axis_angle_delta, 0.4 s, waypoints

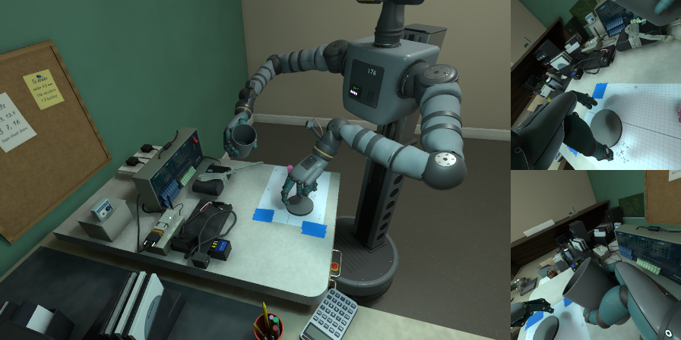R 499 -101 973, 0 84 -55, 100 0 0, 49, tips 15 14 123, 22 79 125, 4 76 125, -12 77 122, -28 88 109. L 418 96 887, 2 0 -100, -100 0 -2, 89, tips 15 5 125, 24 -99 126, 6 -100 125, -10 -40 66, -21 -39 59. Camera 774 586 1455, -32 -72 -61, -88 46 -8

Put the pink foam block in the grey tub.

right position: 0.0 -0.1 0.0; gripper: 3.4; thumb: 0.1 2.9 -0.5; index: 0.0 -1.5 -0.1; middle: 0.1 -1.0 -0.2; ring: 0.0 -0.6 -0.1; little: -0.1 -0.1 0.0
left position: -2.2 -5.7 2.9; rotation: -0.03 -0.05 -1.00 1.5; gripper: 5.2; thumb: 0.0 -1.9 0.0; index: 0.0 2.0 0.0; middle: 0.0 2.1 0.0; ring: 0.0 0.0 0.0; little: 0.0 0.0 0.0
